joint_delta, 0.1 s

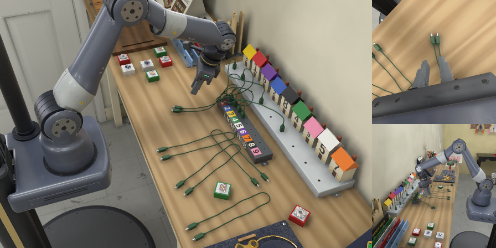R joints -7 43 73 12 82 26, 501 98 967, -32 16 -93, 39 92 2, 22. Torso joints 511. Base. Camera 117 -913 1848, 24 68 -70, 94 -33 0

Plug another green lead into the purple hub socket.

R502554484521521500500 B500500500
